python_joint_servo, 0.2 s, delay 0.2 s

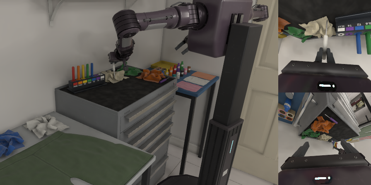R joints 66 94 -86 132 -31 10 64, 404 -189 1158, 35 66 -67, -88 47 0, 110. L joints 69 81 -104 119 0 -24 83, 537 268 1110, 79 -23 -56, 28 96 0, 13. Torso joints 931. Base. Camera -652 1168 1545, 67 -64 -39, -67 -74 7
right.servo_j([1.152, 1.637, -1.495, 2.305, -0.539, 0.172, 1.119])
right.gripper.move(0.110)
left.servo_j([1.209, 1.422, -1.815, 2.080, -0.004, -0.422, 1.451])
left.gripper.move(0.013)
torso.move(0.931)
base.move(0.000, 0.000, 0.000)

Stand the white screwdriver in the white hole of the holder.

right.servo_j([1.154, 1.638, -1.492, 2.306, -0.543, 0.174, 1.122])
left.servo_j([1.227, 1.365, -1.946, 2.069, 0.367, -0.657, 1.400])
left.gripper.move(0.000)
torso.move(0.929)
